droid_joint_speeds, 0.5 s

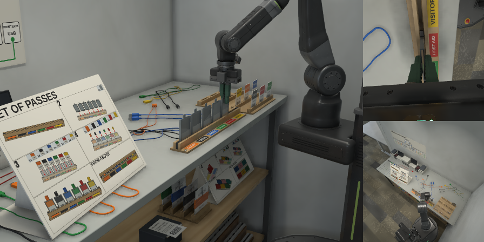R joints -57 24 107 1 49 131, 311 278 989, -1 1 -100, -96 -28 1, 6. Torso joints 493. Base. Camera -723 1481 1413, 69 -65 -31, -69 -73 0

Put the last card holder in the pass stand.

[0.00, -0.03, -0.01, 0.00, 0.05, 0.00, 0.75, 0.000, 0.000, 0.000, 0.000]
